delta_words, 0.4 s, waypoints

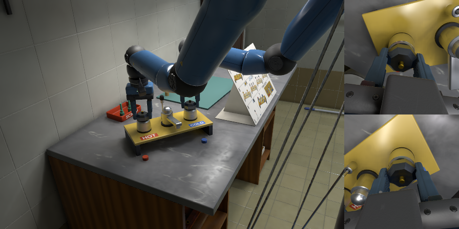R 46 480 1035, 0 100 0, 100 0 2, 47. L -135 480 956, 0 100 0, 100 0 2, 47. Base. Camera 601, -2 45 89, 100 5 0

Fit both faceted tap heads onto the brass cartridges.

R down 6 tipaway 0 close 10 L down 6 tipaway 0 close 10
